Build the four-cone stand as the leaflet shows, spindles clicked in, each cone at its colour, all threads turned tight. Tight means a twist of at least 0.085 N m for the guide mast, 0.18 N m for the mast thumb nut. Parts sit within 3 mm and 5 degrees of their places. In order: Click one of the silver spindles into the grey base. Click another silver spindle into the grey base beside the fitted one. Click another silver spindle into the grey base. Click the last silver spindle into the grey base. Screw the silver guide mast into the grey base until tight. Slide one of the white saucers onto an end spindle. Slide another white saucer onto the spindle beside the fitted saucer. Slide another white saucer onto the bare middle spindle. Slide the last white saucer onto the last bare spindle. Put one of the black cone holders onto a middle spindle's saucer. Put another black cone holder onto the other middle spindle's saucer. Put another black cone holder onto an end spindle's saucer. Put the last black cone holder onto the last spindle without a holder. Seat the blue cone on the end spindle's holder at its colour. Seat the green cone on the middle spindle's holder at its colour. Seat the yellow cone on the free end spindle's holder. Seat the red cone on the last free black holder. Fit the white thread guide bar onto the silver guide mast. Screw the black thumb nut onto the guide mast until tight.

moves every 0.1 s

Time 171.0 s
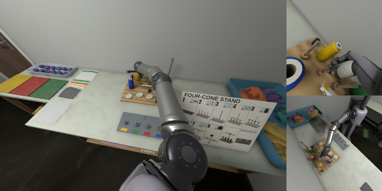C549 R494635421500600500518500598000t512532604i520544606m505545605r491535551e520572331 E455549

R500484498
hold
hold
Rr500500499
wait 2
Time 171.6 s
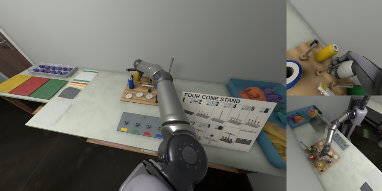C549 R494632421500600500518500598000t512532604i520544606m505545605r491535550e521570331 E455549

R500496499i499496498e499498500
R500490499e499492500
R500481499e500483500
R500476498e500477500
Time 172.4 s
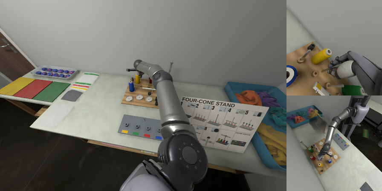C549 R494632421500600500518500598000t512532604i520544605m505545605r491535550e521570331 E455549

hold
R500488494501504500500
R499478487501508500500
R498474470500513500500
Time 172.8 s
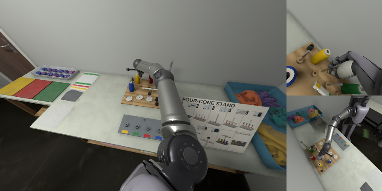C549 R494630419500600500522500598000t512532604i520544605m505545605r491535550e523566331 E455549

R498477453500516500500
R498486441500516500500
R498494435500515500500
R497501434500514500500
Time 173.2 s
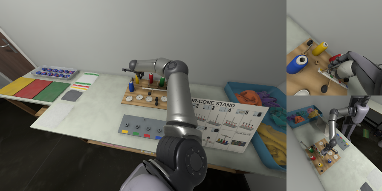C549 R493624402500600500539500592000t512532604i520543605m505545605r491535550e533555328 E455549

R496504433500513500500
R496506433500512500500
R497507433499512500500
R497507434499512500500
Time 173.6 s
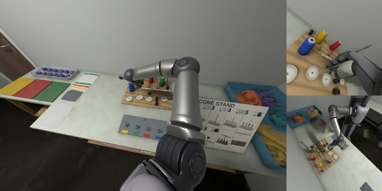C549 R492626379500600501553499585000t512532604i520543605m505545605r491535550e540550325 E455549

R497507434499512500500e504497498
R496507434499512499500e500499500
R496506434499512499500e495498501
R496507434499512500500e490496501
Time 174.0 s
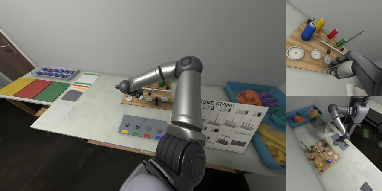C549 R490629357500600501564499577000t512532604i520543605m505545605r491535550e541550325 E455549

R497507434499513500500e485495501
R497509434499513500500e479495502
R497512435499514499500e472498504
R496517437499515499500e466503506
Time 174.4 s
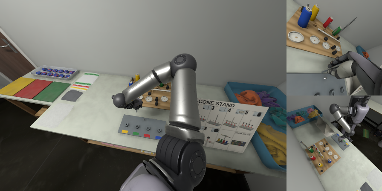C549 R489632335499600501575500566000t512532604i520543605m505545605r491535550e534548326 E455549

R497523442499516499500e462508506
R497526457499515500500
R498525473499512500500
R499517487499508500500
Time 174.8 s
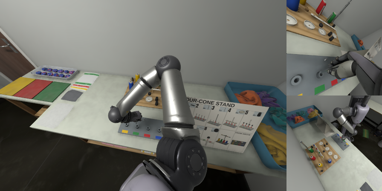C549 R489640319500600501585499552000t512532604i520543605m505545605r491535550e522551328 E455549

R500508494
hold
hold
hold
hold
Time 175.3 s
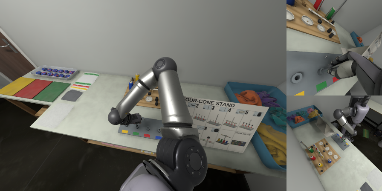C549 R489642318500600500587500549000t512532604i520543605m505545605r491535550e520552328 E455549

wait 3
R502499499
R504499499
hold
hold
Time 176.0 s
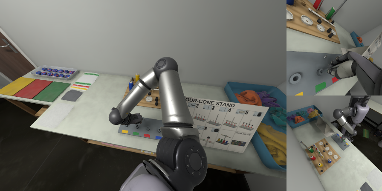C549 R490642318500600500587500549000t512532604i520544605m505545605r491535550e521552328 E455549

hold
hold
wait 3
R501503500
R502506500
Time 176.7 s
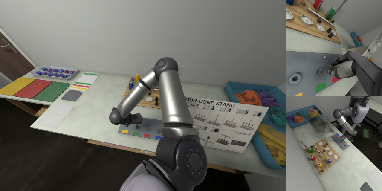C549 R490643318500600500587500549000t512532604i520544605m505545605r491535550e522552328 E455549

R502509499
R501509499
R500506499
hold
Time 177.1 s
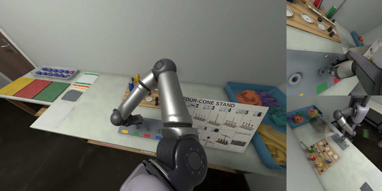C549 R491646318500600500587500549000t512532604i520544605m505545605r491535550e521554328 E455549

hold
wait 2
R499501499t501509497i498495498m500496498
R499503499t501512496i498494498m499495497r500501498
R498504498
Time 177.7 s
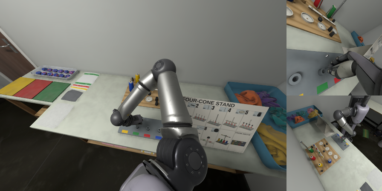C549 R490646318500600500587500549000t512533604i520544605m505544605r491535550e520554328 E455549

R498504498
Rt501500499i500502500m501504501r500499501
Rt500482502i502519502m501516502r500499504
R500501500501500500500t500470501i501529500m501526501r500498506
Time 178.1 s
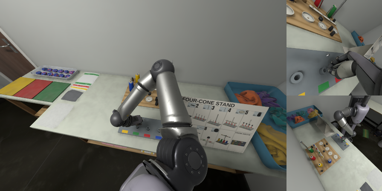C549 R490647318500600500587500549004t513531604i521547606m505547605r491535550e519555329 E455549

R501501500501500499500t500473500i501526499m500529500r500500505
R501500500502500498500t500483499i498516498m500518499r500500503
R501500500502500496500m500507499
R502501501503500495500m500501500
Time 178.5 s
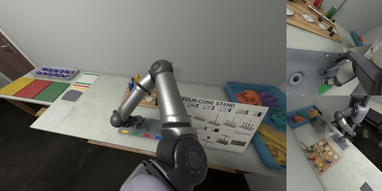C549 R490648318502600502587497549057t512505604i520574605m505575605r491534555e517555328 E455549

R502502502503500494500
R503502502504500494500
R503503502504500493500
R503503502504500493500
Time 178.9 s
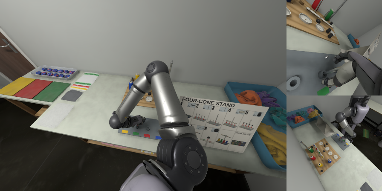C549 R492649319510599506587489549059t512504604i519575605m505575605r492534555e513556328 E455549

R502503501504500493500
R503502501504500494500
R502502501503500495500
R502501501502500496500
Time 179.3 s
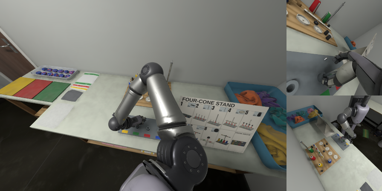C549 R493650320517598510585480548059t512504604i519575605m505574605r492534555e508557328 E455549

R501501500502500497500
R501503500
R500507499501500499500
R500511499
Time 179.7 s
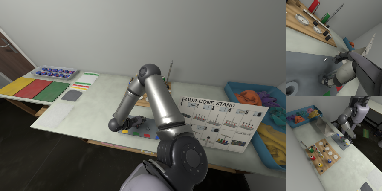C549 R494651321520597512585477548059t512504604i519575605m505574605r492534555e506559327 E455549

R500513499
R500514499
R500516500
R500515500
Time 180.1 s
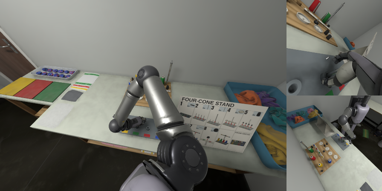C548 R493654321519597512585477548059t512503604i519575605m505574605r492534555e505561328 E455549

R500513500
R499500501t500501500i500499500
hold
hold
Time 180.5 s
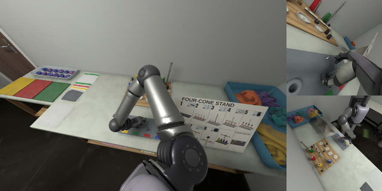C549 R493653321519598511585478548058t512504604i519574605m505574605r492534555e506560328 E455549

R499502501501500499500
hold
R499499500t500504500i500494500m500492500
R499494499500500498500t500501500m500489500
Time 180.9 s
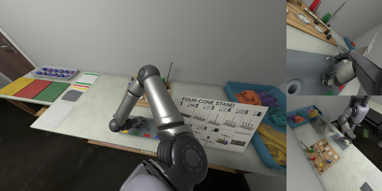C549 R493653321519598512585478548056t512504604i519572605m505573605r492534555e506560328 E455549

R498491498500500499500i500488500m500488500
R497491497498499502500i500488500m500488500
R497493496497500506500i500488500m500488500
R496494496495500508500i500490500m500495500
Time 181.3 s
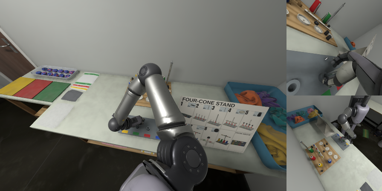C549 R493650320517598510585481549040t512505604i519558605m505557605r492534555e508557327 E455549

R496495496495500509500i500496500m500495500
R495495496494500510500t500503500i500501500m500499500
R495496496495500510500t501508500i500499499m500497499
R496497496496500508500t500508500i500498500m500499500
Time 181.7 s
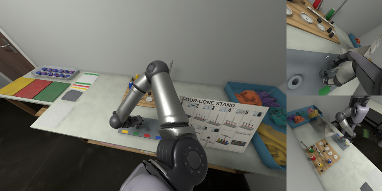C549 R491649319505600503587494549033t513508604i520555605m505553605r492534555e515555328 E455549

R497498496497500505500t500514500
Rt500514500
R499499499t500510500i500501500
Rt500503499i500497499m500498499
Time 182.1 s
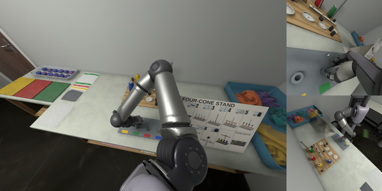C549 R490649318501600501587499549017t513523604i520553605m505552605r492534555e517555328 E455549

Rt500502500i500499500m500499500
Ri501500500m500499500
Rt500506499i500499500m500498499r500500499
Rt500501500i500501500m500501500r500500501
Rt500504499i500498500m500499500r500499500
Rt500500501i500501501m500502501r500500501
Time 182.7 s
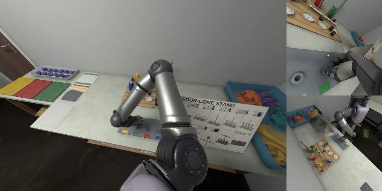C549 R490649318501600501587499549011t513528604i520551605m505551605r492534555e517555328 E455549

Rt500502500i500499500m500499500r500500499
Rt500503500i500495500m500496500r500500501
Rt500504500m500495500r500500501
Ri500495500m500495500r500500501
Rt500498500i500495500m500495500
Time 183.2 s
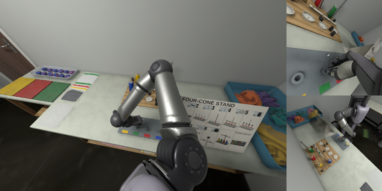C549 R490649318501600501587499549004t513530604i520546605m505547605r492534556e517555328 E455549

R500499499t499500500m500497500r500500499
Rt500505499i499499499m500499499r500500498
Rt500505499r500500497
Rt500506499i500500499m500498499
